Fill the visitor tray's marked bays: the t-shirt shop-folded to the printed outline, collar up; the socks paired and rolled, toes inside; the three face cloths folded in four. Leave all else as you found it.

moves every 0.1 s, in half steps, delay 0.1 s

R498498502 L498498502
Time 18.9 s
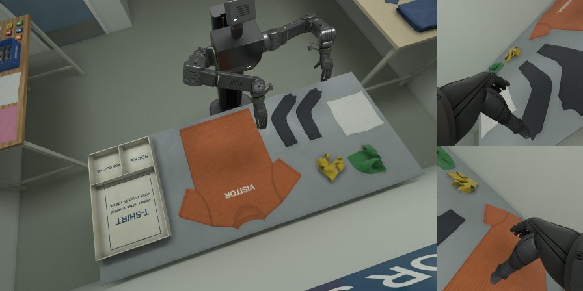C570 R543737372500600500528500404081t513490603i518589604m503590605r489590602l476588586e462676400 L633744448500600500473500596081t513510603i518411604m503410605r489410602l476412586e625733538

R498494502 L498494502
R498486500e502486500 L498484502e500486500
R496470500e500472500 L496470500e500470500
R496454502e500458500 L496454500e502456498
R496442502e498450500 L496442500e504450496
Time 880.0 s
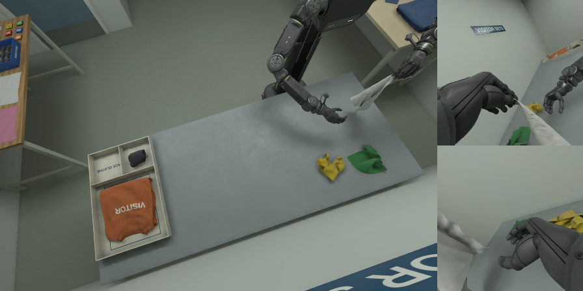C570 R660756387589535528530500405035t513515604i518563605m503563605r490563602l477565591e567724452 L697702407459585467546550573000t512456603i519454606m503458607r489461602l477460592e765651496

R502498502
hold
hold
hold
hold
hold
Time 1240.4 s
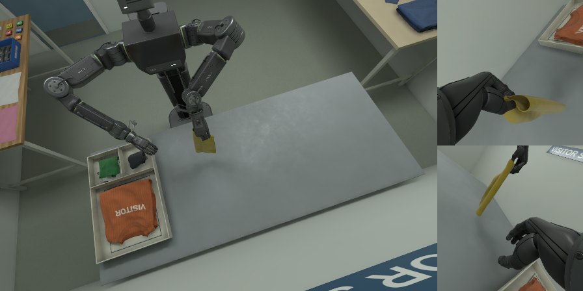C570 R392750337533593482582462456034t512516605i518563605m503563605r489563602l477565592e306675385 L464715341506600506481495598000t509464604i519457606m503449606r490443602l477436592e500644419

B501434500
B501433500
B500432500
B500431500
B501430500
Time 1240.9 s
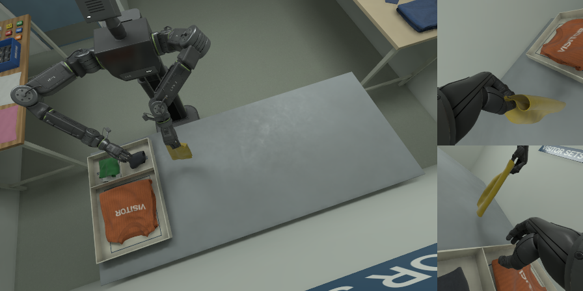C570 R358750328533593482582462456034t512516605i518563605m503563605r489563602l477565592e271675376 L429715332506600506481495598000t509464604i519457606m503449606r490443602l477436592e466644410

B501430500
B501431500
B501432500
B501433500
B501435500
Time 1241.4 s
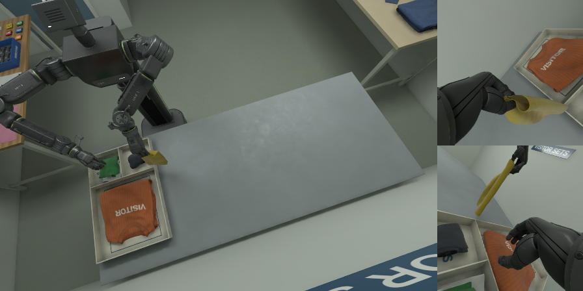C570 R321750318533593482582462456034t512516605i518563605m503563605r489563602l477565592e235675366 L393715322506600506481495598000t509464604i519457606m503449606r490443602l477436592e430644400

B501436500
B500438500
B500440500
B501443500
B501446500
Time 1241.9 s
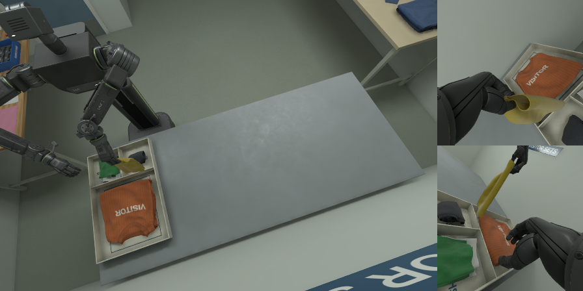C570 R292750310533593482582462456034t512516605i518563605m503563605r489563602l477565592e203675358 L364715314506600506481495598000t509464604i519457606m503449606r490443602l477436592e397644391

B500449500
B500453500
B501456500
B501460500
B500464500
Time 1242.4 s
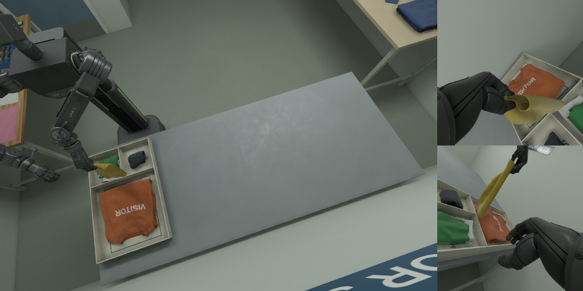C570 R265750303533593482582462456034t512516605i518563605m503563605r489563602l477565592e177675351 L337715307506600506481495598000t509464604i519457606m503449606r490443602l477436592e372644385

B500468500
B501472500
B501477500
B500482500
B500487500
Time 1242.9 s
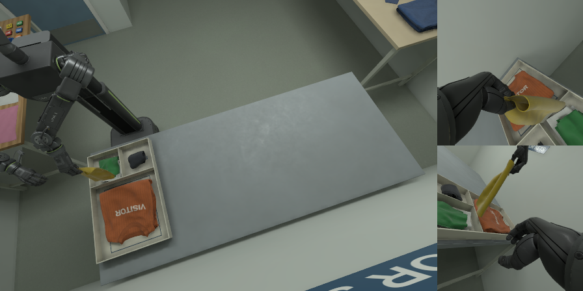C570 R247750298533593482582462456034t512516605i518563605m503563605r489563602l477565592e161675346 L319715302506600506481495598000t509464604i519457606m503449606r490443602l477436592e356644380

B500491500
hold
hold
hold
hold
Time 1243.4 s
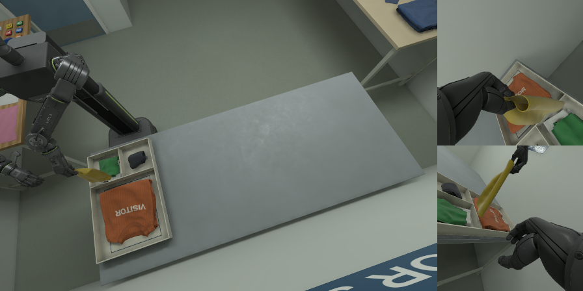C570 R243750297533593482582462456034t512516605i518563605m503563605r489563602l477565592e157675345 L315715301506600506481495598000t509464604i519457606m503449606r490443602l477436592e352644379

hold
hold
hold
hold
hold
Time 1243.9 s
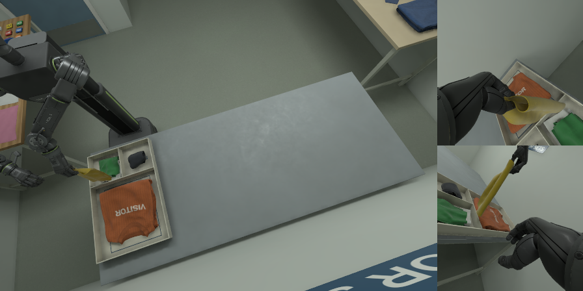C570 R243750298533593482582462456034t512516605i518563605m503563605r489563602l477565592e157675345 L315715301506600506481495598000t509464604i519457606m503449606r490443602l477436592e352644379

hold
hold
hold
hold
hold
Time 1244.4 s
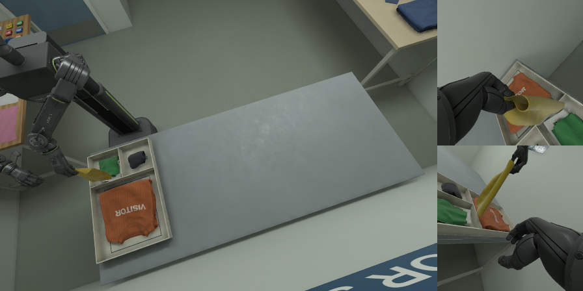C570 R243750298533593482582462456034t512516605i518563605m503563605r489563602l477565592e157675345 L315715301506600506481495598000t509464604i519457606m503449606r490443602l477436592e352644379

hold
hold
hold
hold
hold
